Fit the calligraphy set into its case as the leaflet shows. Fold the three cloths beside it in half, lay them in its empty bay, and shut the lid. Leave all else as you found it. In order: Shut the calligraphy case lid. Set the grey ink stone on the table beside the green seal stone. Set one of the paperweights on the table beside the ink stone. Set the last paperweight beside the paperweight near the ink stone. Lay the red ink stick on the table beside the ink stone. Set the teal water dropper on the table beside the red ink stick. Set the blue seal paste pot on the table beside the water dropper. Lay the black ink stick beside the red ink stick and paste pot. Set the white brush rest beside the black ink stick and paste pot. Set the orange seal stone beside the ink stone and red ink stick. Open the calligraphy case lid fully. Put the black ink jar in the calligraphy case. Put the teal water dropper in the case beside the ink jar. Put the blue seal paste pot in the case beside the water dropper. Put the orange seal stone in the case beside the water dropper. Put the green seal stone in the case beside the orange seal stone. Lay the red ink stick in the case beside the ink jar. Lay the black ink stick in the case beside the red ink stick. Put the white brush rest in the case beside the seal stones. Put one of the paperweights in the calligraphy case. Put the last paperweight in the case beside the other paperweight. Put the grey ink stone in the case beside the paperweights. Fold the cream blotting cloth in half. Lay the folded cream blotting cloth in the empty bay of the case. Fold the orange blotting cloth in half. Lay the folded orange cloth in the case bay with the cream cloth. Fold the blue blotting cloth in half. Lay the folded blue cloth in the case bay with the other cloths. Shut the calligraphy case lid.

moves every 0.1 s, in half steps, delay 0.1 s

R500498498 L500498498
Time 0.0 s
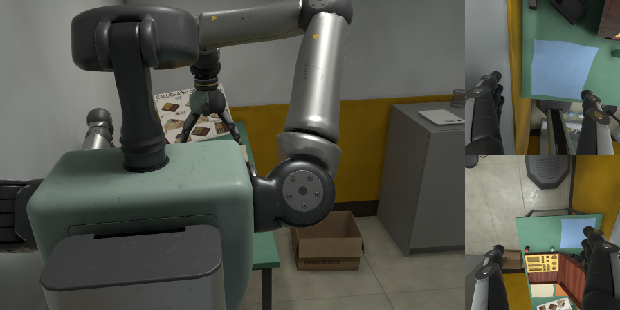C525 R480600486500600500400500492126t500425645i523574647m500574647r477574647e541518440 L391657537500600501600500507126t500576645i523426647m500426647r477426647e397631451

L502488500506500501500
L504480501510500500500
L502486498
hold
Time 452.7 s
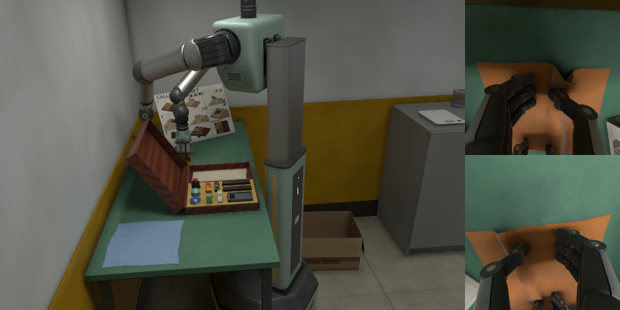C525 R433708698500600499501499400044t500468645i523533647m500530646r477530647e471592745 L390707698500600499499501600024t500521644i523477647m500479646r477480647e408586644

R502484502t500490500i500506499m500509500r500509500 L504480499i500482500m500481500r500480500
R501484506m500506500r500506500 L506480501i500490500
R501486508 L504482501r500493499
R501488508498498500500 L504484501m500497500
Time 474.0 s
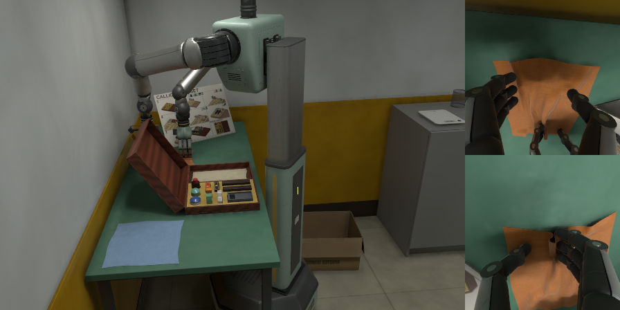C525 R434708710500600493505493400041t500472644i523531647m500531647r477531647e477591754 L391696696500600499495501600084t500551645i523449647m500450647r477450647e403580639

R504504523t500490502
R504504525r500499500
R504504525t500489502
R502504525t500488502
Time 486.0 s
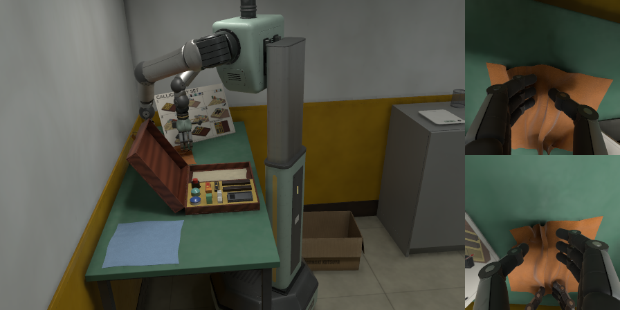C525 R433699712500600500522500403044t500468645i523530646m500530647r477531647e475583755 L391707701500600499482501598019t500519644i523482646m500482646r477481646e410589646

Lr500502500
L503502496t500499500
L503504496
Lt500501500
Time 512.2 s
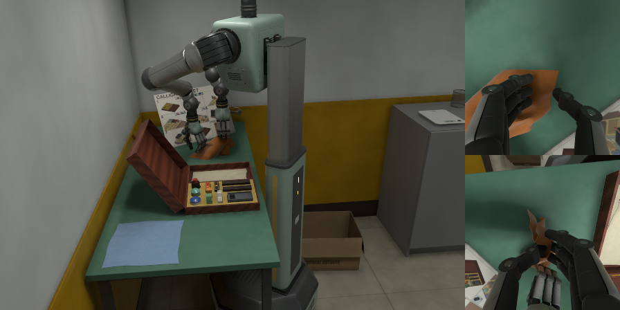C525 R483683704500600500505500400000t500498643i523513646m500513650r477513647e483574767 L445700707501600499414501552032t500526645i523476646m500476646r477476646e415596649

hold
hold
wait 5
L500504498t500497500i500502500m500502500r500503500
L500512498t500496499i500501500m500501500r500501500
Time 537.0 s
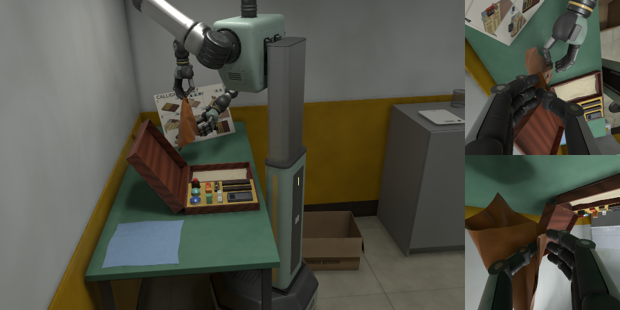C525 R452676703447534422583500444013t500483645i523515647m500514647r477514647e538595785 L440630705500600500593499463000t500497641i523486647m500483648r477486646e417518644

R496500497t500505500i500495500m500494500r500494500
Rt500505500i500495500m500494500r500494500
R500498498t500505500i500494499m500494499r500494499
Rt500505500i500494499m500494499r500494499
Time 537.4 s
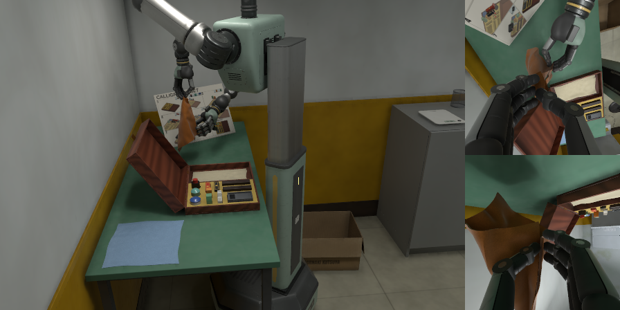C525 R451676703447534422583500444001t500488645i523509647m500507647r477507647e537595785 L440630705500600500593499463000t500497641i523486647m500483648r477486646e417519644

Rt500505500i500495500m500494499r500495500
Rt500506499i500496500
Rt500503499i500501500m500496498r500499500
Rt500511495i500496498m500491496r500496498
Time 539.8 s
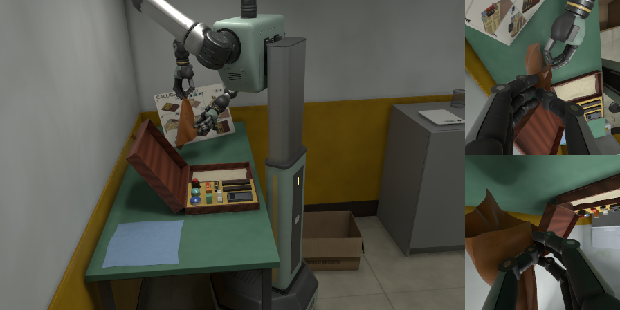C525 R452676703447534422583500444000t500495644i523493642m500509649r477492642e537595785 L440630705500600500593499463000t500497641i523486647m500483648r477486646e417519644

hold
hold
hold
hold
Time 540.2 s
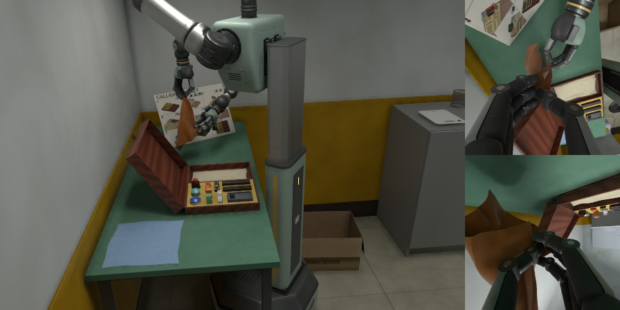C525 R452676703447534422583500444000t500495644i523493642m500509649r477492642e537595785 L440630705500600500593499463000t500497641i523486647m500483648r477486646e417519644

hold
hold
Ri500507501r500506500
hold
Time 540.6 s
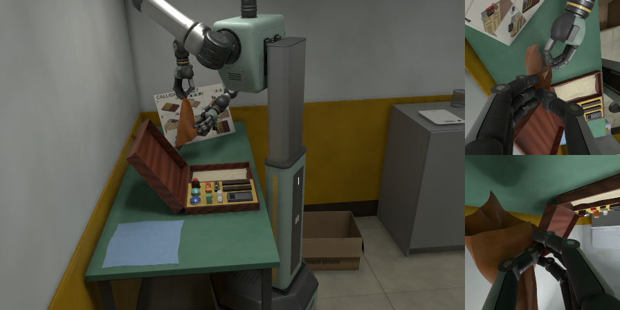C525 R452676703447534422583500444000t500495644i523493642m500509649r477492642e537595785 L440630705500600500593499463000t500497641i523486647m500483648r477486646e417519644

Ri500507502r500507501
Ri500509503r500508503
Ri500509503r500509503
Ri500508502r500509503
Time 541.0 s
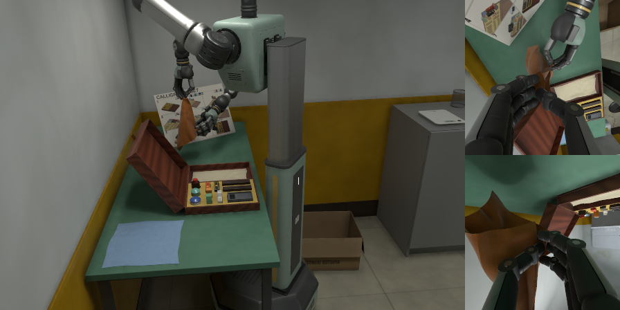C525 R452676704447534422583500444000t500496644i523503645m500509649r477501644e537595785 L440630705500600500593499463000t500497641i523486647m500483648r477486646e417519644

Ri500507501r500509502
Ri500505501
Rr500504501
hold
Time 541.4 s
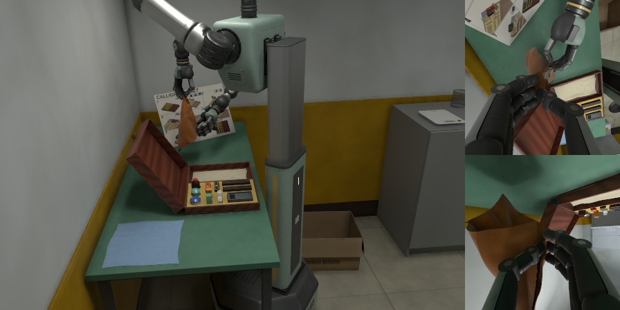C525 R452676703447534422583500444000t500496644i523511646m500509649r477510646e537595785 L440630705500600500593499463000t500497641i523486647m500483648r477486646e417519644

hold
hold
hold
hold
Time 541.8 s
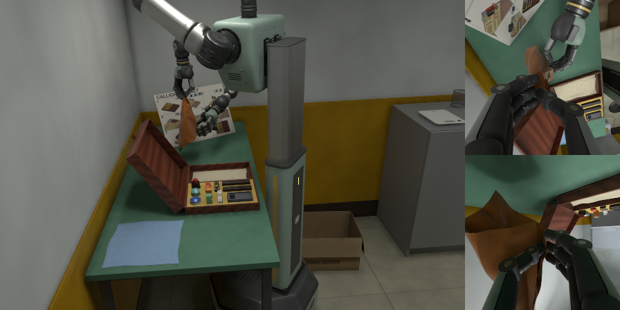C525 R452676703447534422583500444000t500496644i523511647m500509649r477511646e537595785 L440630705500600500593499463000t500497641i523486647m500483648r477486646e417519644

hold
hold
hold
hold
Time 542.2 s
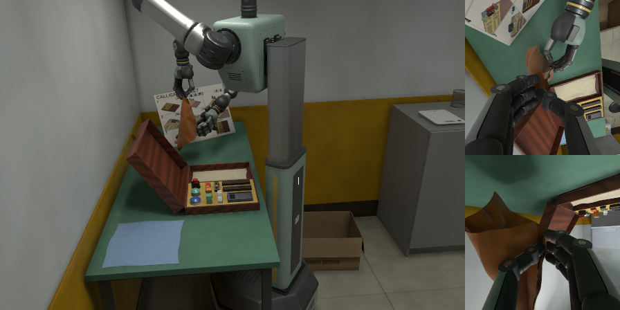C525 R452676703447534422583500444000t500496644i523511647m500509649r477511646e537595785 L440630705500600500593499463000t500497641i523486647m500483648r477486646e417519644

hold
hold
hold
hold
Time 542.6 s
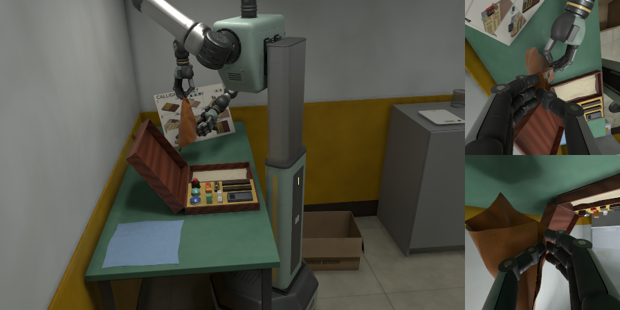C525 R452676703447534422583500444000t500496644i523511647m500509649r477511646e537595785 L440630705500600500593499463000t500497641i523486647m500483648r477486646e417519644

hold
hold
hold
hold
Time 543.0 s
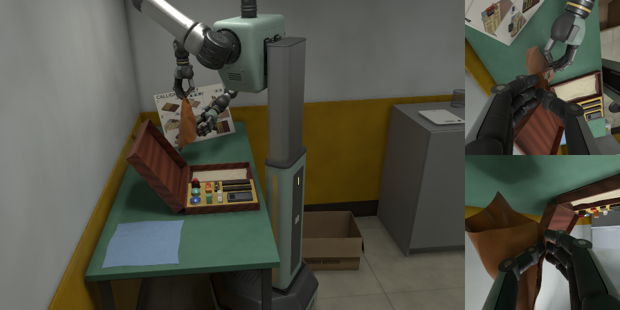C525 R452676703447534422583500444000t500496644i523511647m500509649r477511646e537595785 L440630705500600500593499463000t500497641i523486647m500483648r477486646e417519644

hold
hold
hold
hold
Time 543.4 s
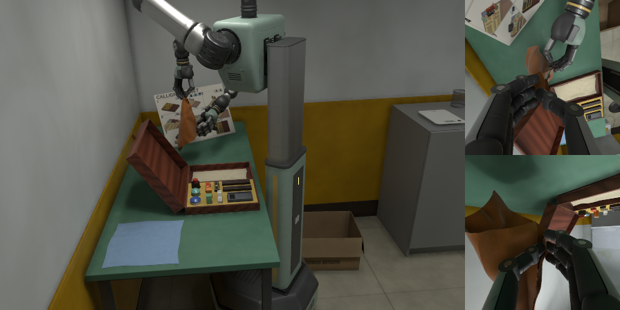C525 R452676703447534422583500444000t500496644i523511647m500509649r477511646e537595785 L440630705500600500593499463000t500497641i523486647m500483648r477486646e417519644

hold
R500498498 L498500498
R500496500502502498500 L498500498500496500500
R500494500503502496500 L496500497500492500500
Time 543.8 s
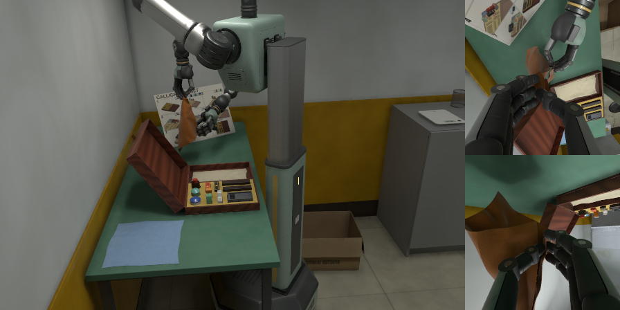C525 R451676704447535423583500444000t500496644i523511647m500509649r477511646e537594785 L440630705500600500593499464000t500497641i523486647m500483648r477486646e417519644

R502492500503502494500 L496500497502490500500
R502492502505504495500 L494500499502488500500
R499490504505504495500 L492500499500486500500
R499490504505504493500 L492502501500484500500
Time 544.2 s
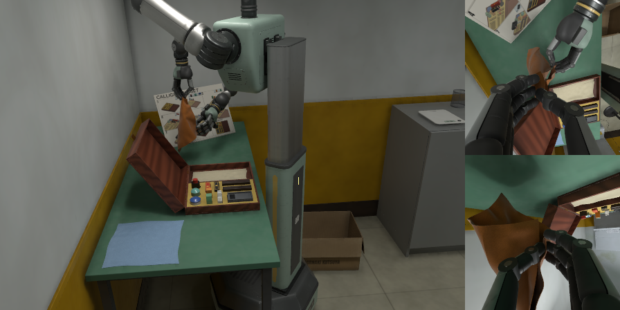C525 R452674704447539425581499442000t500496644i523511647m500509649r477511646e538593786 L439630705500600500596500471000t500497641i523486647m500483648r477486646e416519644

R501488504506504491500 L490502500500482500500
R501486506508506491500 L488502500500480502500
R499484506508506489500 L488502500500476502500
R499484506508506487500 L488502500500474500500
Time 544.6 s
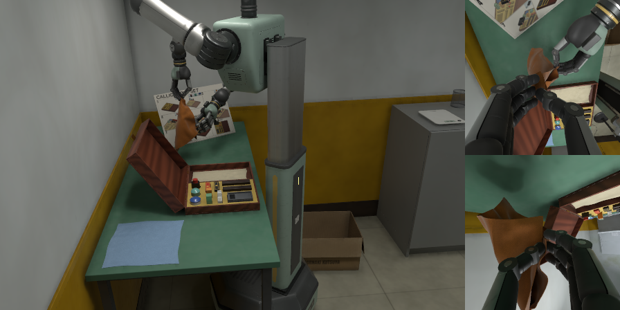C525 R451672707447547429578496438000t500496644i523511647m500509649r477511646e540588787 L436631706500600500599500488000t500497641i523486647m500483648r477486646e415521644

R499484506510508487500 L486502502500474500500
R499482506510508487500 L484504501500472500500
R501480508510508487500 L484504501500470500500
R500480510510508485500 L484504501500470502500
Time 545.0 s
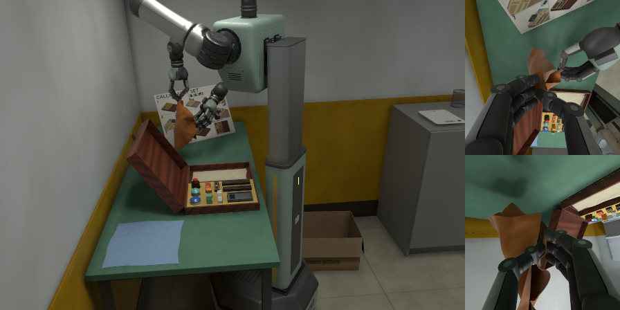C525 R451669709448555435575493434000t500496644i523511647m500509649r477511646e541585788 L433632707501600500600499507000t500497641i523486647m500483648r477486646e414523644

R500480510510508485500 L483504503500468502500e497508504
R498478510510508485500 L481504503502466500500e496508501
R498478510513510484500 L481504503502464500500
R498478510513510482500 L480504501500464500500
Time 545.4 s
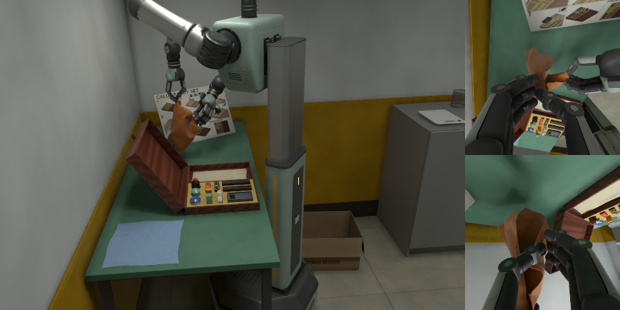C525 R451665712450566443569491428000t500496644i523511647m500509649r477511646e541580790 L429633708500600500595500531000t500497641i523486647m500483648r477486646e413525644

R498478510513510482500 L479504503500464500500
R498476510513510484500 L479506503500462500500
R498478510513510484500 L479506503500462502500
R498476510513510482500 L479504503500462502500
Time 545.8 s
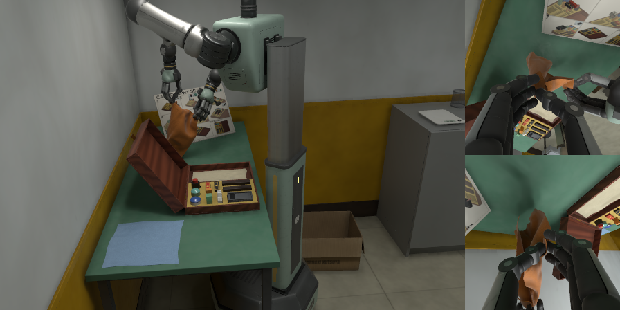C525 R451661715455577454562490422000t500496644i523511647m500510649r477511646e537575790 L424635709500600500582500557000t500497641i523486647m500483648r477486646e411528643

R498476512513510482500e458468499 L479504503500462500500
R498476510513510482500e456466499 L477504502500462500500
R498478510513510482500e454466497 L479504503500462500500
R498478510513510482500 L479504503500462500500
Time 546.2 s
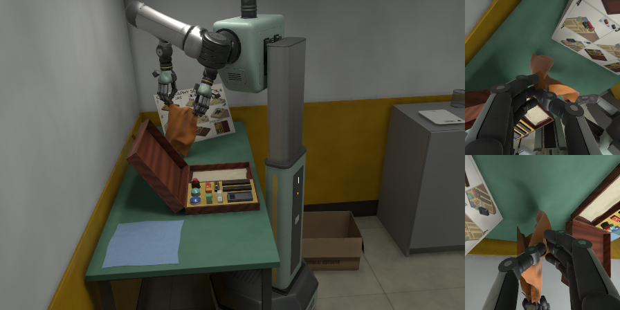C525 R450655718464587466553490416000t500497644i523511647m500510649r477511646e527567790 L418636711500600500560500580000t500497641i523486647m500483648r477486646e409533643

R500478510513510482500 L481506503500464502500
R498478512513510484500 L481506503500464502500
R498480510513510484500 L481504503500466500500
R499480508511510484500 L481504503502466500500
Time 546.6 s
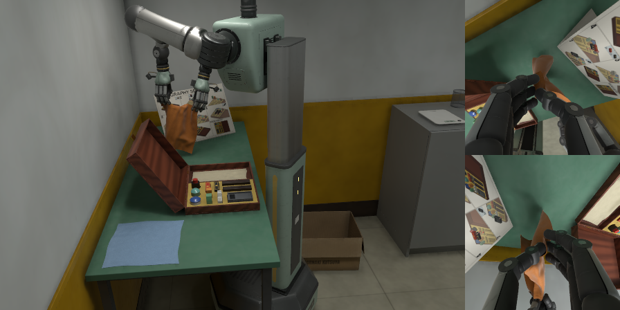C525 R450652721472593476547491412000t500497644i523511647m500510649r477511646e520561789 L414637712500600499539500592000t500497641i523486647m500483648r477486646e409535644

R499478508511510484500 L481504503502466500500
R499480508510508485500 L482504501500468500500
R499482508510508487500 L484502501500470502500
R499482508510508487500 L486502502500472502500
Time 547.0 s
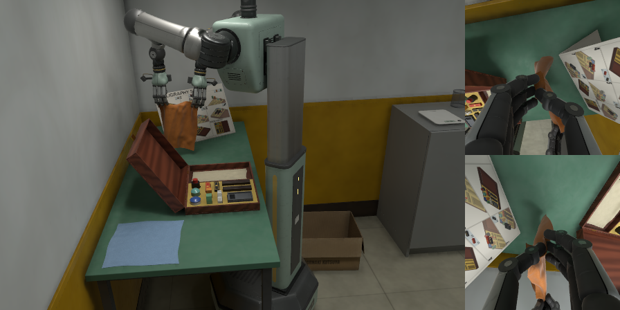C525 R450648724481597485539493408000t500497644i523511647m500510649r477511646e512556786 L410639713500600500514500599000t500497641i523486647m500483648r477486646e407538644

R501484506510506487500 L488502502500474500500
R499484506510506487500 L488504502500476500500
R499486506508508487500 L488504502500476500500
R499486504508508491500 L490502500500478500500
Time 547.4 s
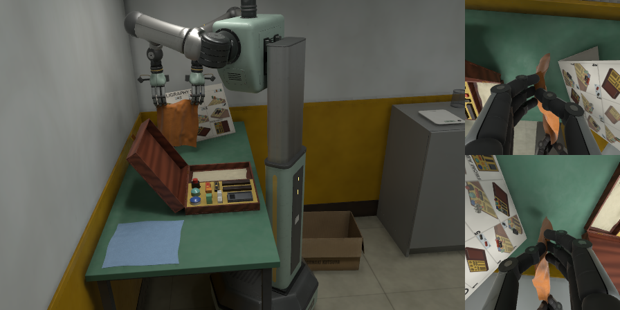C525 R450644727491599493533496406000t500497644i523511647m500510649r477511646e503550781 L406640714500600500492500600000t500497641i523486647m500483648r477486646e407541645

R499488504507506493500e478474484 L490500500500480500500
R502490502506504491500e477472482 L492500499500484500500
R500490502505504493500e479474482 L494500499500486500500
R500492502505504495500e484476485 L494502499500488500500
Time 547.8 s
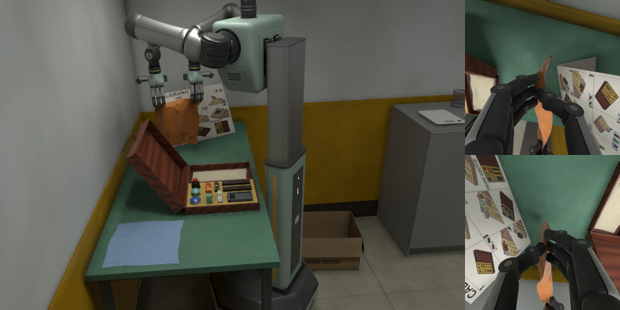C525 R449642728497600498529499404000t500497643i523511647m500510649r477511646e499544778 L404640714500600500479500598000t500497641i523486647m500483648r477486646e407543645

R502494502505502495500e486480488 L496502499500490500500
R502494502503502496500e491482491 L498500500500492502500
Re493484491 L498498500502494502500
R500496498502500498500
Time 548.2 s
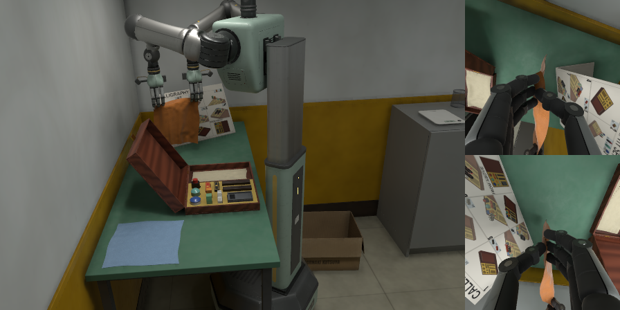C525 R449641729499600500528500404000t500497643i523511647m500510649r477511646e497541776 L403641715500600500473500596000t500497641i523486647m500483648r477486646e407543645

L501498496500498500500
R500498498500500500500
L500498498
hold
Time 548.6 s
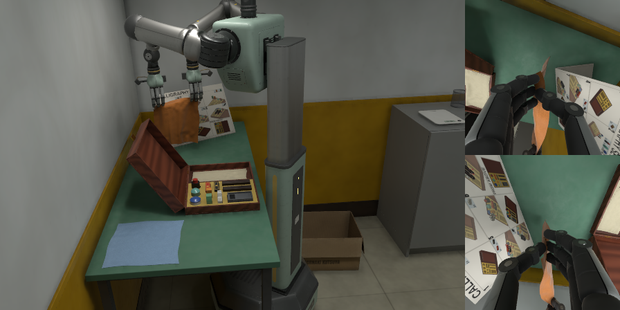C525 R449641729500600500528500404000t500497643i523511647m500510649r477511647e496539775 L403641715500600500472500596000t500497641i523486647m500483648r477486646e407544645

hold
hold
hold
hold
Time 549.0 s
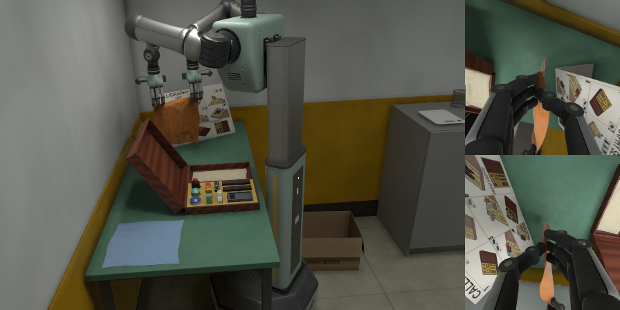C525 R449641729500600500528500404000t500497643i523511647m500510649r477511647e497539775 L403641715500600500472500596000t500497641i523486647m500483648r477486646e407543645

hold
hold
hold
hold
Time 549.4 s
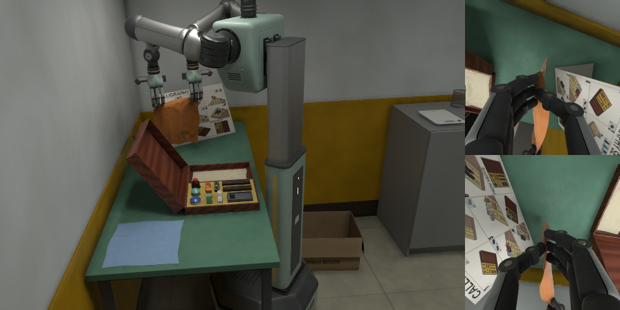C525 R449641729500600500528500404000t500497643i523511647m500510649r477511647e497539775 L403641715500600500472500596000t500497641i523486647m500483648r477486646e407543645

hold
hold
B495500498
B483501493
B469501487
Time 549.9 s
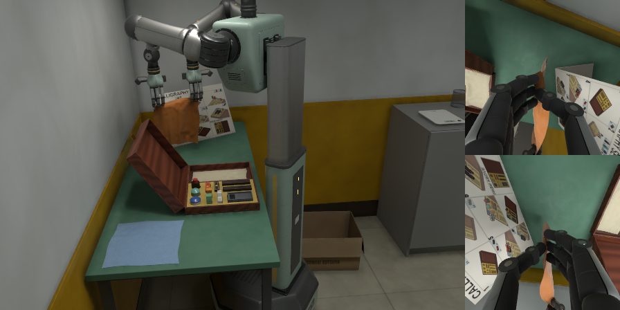C525 R449641729500600500528500404000t500497643i523511647m500510649r477511647e497539775 L403641715500600500472500596000t500497641i523486647m500483648r477486646e407543645

B460502483
B461502483
B473501489
B488501495
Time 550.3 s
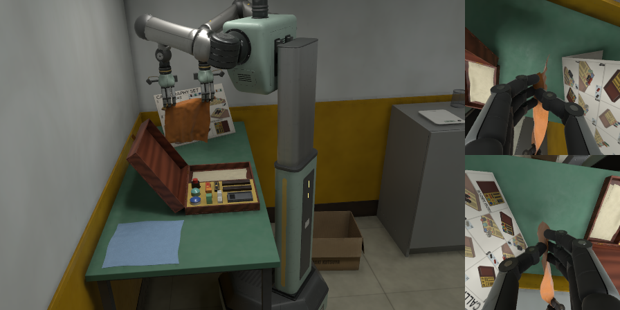C525 R467641723499600500523500403000t500497643i523511647m500510649r477511646e516539768 L420640711500600500477500597000t500497641i523486647m500483648r477486646e419543641

B492506495
B484514489
L497500495500500498500 B472522483
B461529478
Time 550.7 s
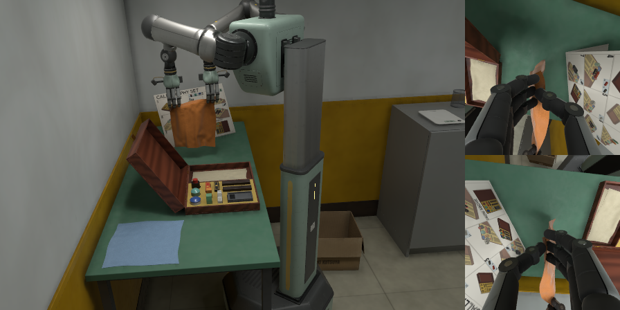C525 R471643721501600499520499402000t500497643i523511647m500510649r477511647e525540758 L423643710501600499479502598000t500497641i523486647m500483648r477486646e425544636

L522480475 B454533475
B449536472
B449536472
B454534474
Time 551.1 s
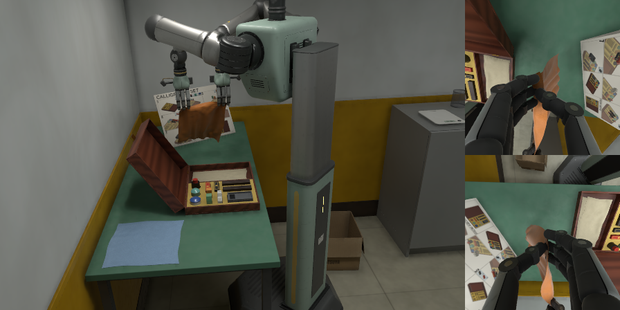C525 R487640701499600501514501401000t500497643i523511647m500510649r477511647e540539741 L439639694500600500486500599000t500497641i523486647m500483648r477486646e431543625

B459531476
B468524481
R502500500 B477517486
B488509493
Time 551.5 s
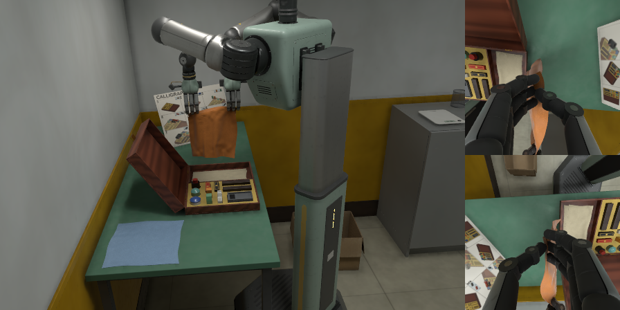C525 R498641683500600500506500400000t500497643i523511647m500510649r477511647e556540717 L450641679500600500494500600000t500497641i523486647m500483648r477486646e439544611

hold
hold
hold
hold
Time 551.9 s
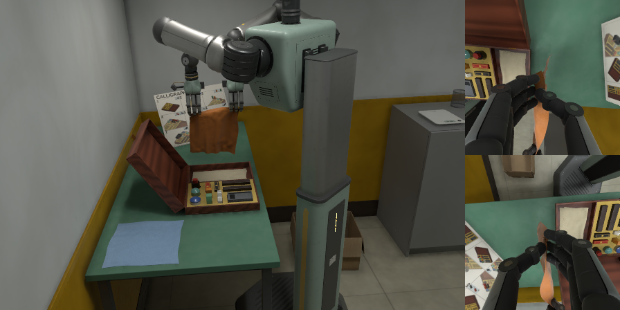C525 R500641682500600500505500400000t500497643i523511647m500510649r477511647e556540716 L451641679500600500495500600000t500497641i523486647m500483648r477486646e440544610

hold
hold
hold
hold
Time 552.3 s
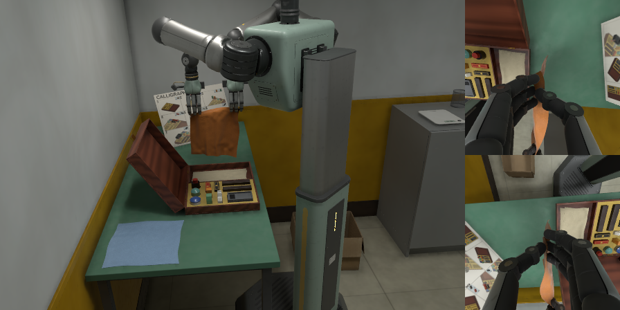C525 R500641681500600500505500400000t500497643i523511647m500510649r477511647e557539716 L452640678500600500495500600000t500497641i523486647m500483648r477486646e439543609

hold
hold
hold
hold
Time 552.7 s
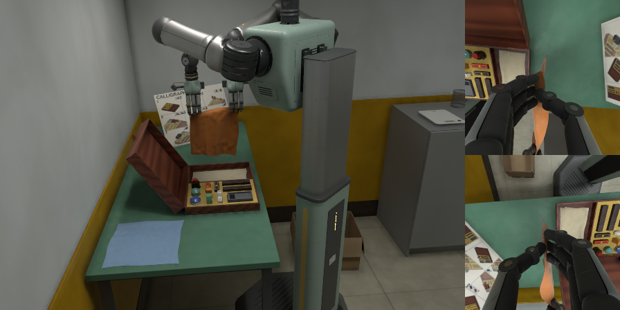C525 R500641681500600500505500400000t500497643i523511647m500510649r477511647e557540716 L451641679500600500495500600000t500497641i523486647m500483648r477486646e440544610

hold
hold
hold
hold
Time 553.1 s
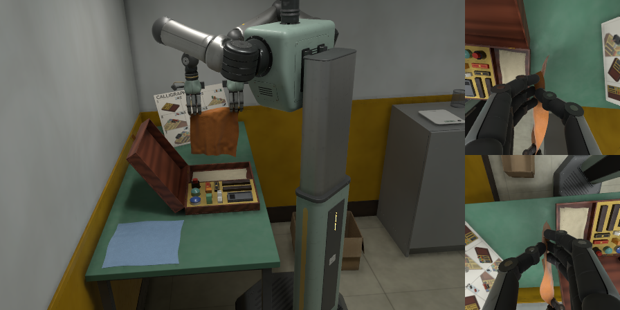C525 R500641681500600500505500400000t500497643i523511647m500510649r477511647e557539716 L451640678500600500495500600000t500497641i523486647m500483648r477486646e440544610

hold
hold
hold
hold
